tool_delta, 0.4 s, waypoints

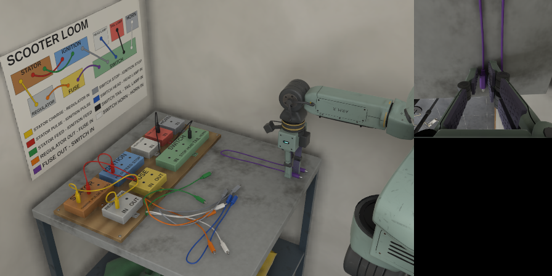R 236 873 1137, 3 100 -2, 53 0 85, 17. Base. Camera 892, -1 56 83, 100 1 0

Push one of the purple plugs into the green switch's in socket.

R500500501500500500483 B500500500
